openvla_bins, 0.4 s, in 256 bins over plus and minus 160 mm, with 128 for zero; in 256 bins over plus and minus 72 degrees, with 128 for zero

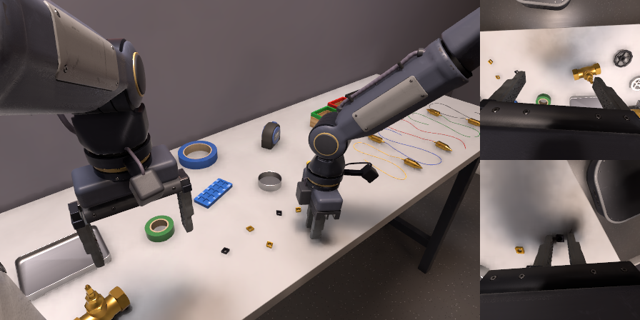R 156 144 708, -3 84 54, 9 54 -84, 23. L -128 104 446, 3 82 57, -88 29 -38, 110. Camera 540, -3 -82 -57

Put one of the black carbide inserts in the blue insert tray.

128 128 128 128 128 128 35 128 128 128 128 128 128 255
